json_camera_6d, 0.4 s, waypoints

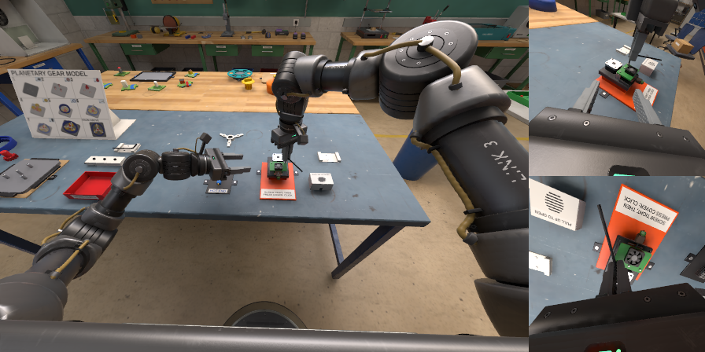R 79 -69 638, 0 67 74, -85 39 -36, 3. L -74 -46 612, 84 -7 53, 44 66 -61, 60. Base. Head 1 48. Camera 521, 0 -68 -74
{"right": {"position": [0.079, -0.069, 0.638], "rotation": [0.527, 0.628, -0.573, -0.850, 0.388, -0.357], "gripper": 0.003}, "left": {"position": [-0.074, -0.046, 0.612], "rotation": [0.308, -0.744, -0.593, 0.439, 0.664, -0.605], "gripper": 0.060}, "base": [0.000, 0.000, 0.000], "head": [0.026, 0.829]}

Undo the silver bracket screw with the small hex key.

{"right": {"position": [0.081, -0.070, 0.641], "rotation": [0.995, 0.077, -0.066, -0.101, 0.732, -0.674], "gripper": 0.000}, "left": {"position": [-0.074, -0.046, 0.612], "rotation": [0.308, -0.744, -0.592, 0.439, 0.664, -0.606], "gripper": 0.060}, "base": [0.000, 0.000, 0.000], "head": [0.026, 0.829]}
